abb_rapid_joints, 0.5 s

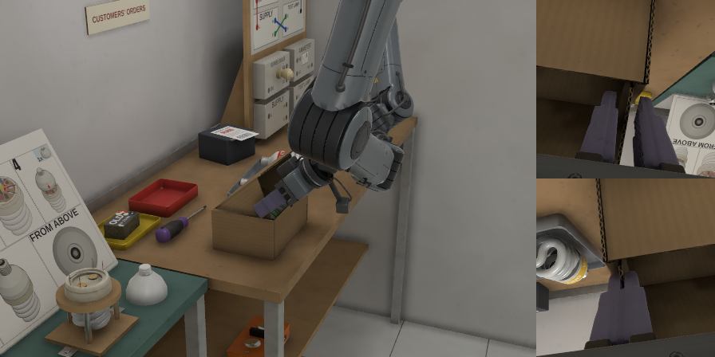R joints 54 20 -146 95 54 -68 86, 370 -112 112, 75 7 -65, -10 99 -1, 2. L joints 13 18 -94 86 72 -51 33, 354 63 112, 75 7 -66, -8 100 2, 20. Torso joints 741. Base. Camera -236 1160 661, 44 -82 -37, -88 -47 0
T_ROB_R: MoveAbsJ [53.8,20.5,-146.1,95.1,53.8,-68.4,86.3], vmax, fine, tool0;
T_ROB_R: g_MoveTo 1.8;
T_ROB_L: MoveAbsJ [12.8,18.5,-93.7,86.2,71.6,-51.0,33.3], vmax, fine, tool0;
T_ROB_L: g_MoveTo 19.8;
Set_torso [740.7];
Set_base [0.0,0.0,0.0];

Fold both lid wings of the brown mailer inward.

T_ROB_R: MoveAbsJ [53.7,20.6,-146.0,95.2,53.7,-68.2,86.4], vmax, fine, tool0;
T_ROB_R: g_MoveTo 0.2;
T_ROB_L: MoveAbsJ [8.7,20.0,-91.8,92.6,76.9,-48.3,25.1], vmax, fine, tool0;
Set_base [-0.1,0.1,0.0];
